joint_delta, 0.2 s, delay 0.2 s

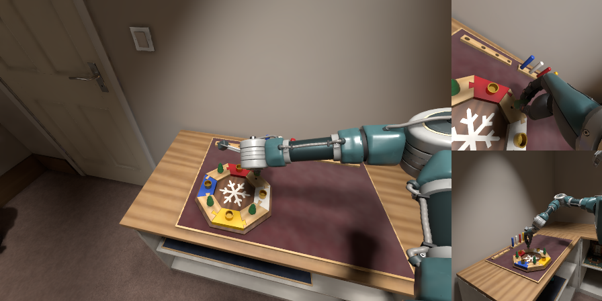R joints 99 32 -116 110 48 -82 112, 561 -95 108, 7 -7 -100, 91 -41 9, 7, tips 15 35 125, 24 56 125, 6 58 126, -10 43 56, -22 42 51. Torso joints 642. Base. Camera 136 1 607, 72 4 -70, 5 -100 0

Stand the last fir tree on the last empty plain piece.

R492495494491502506497493t500508498i499497499m500493497r499500500l501499501 T502 B500500500
